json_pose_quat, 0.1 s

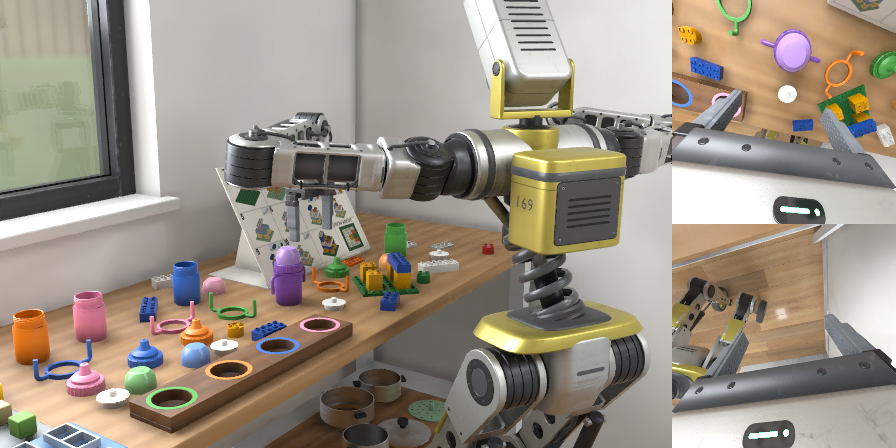R 308 -289 169, 0 0 -100, 51 -86 0, 107. L 320 322 169, 0 0 -100, 56 -83 0, 110. Base. Camera -1103 899 545, 89 -40 -23, -41 -91 0
{"right": {"position": [0.308, -0.289, 0.169], "rotation": [0.002, -0.964, -0.267, 0.002], "gripper": 0.107}, "left": {"position": [0.320, 0.322, 0.169], "rotation": [0.000, 0.956, 0.293, -0.001], "gripper": 0.110}, "base": [0.000, 0.000, 0.000]}

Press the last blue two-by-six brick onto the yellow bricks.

{"left": {"position": [0.335, 0.371, 0.164], "rotation": [0.000, 0.938, 0.348, -0.001]}}
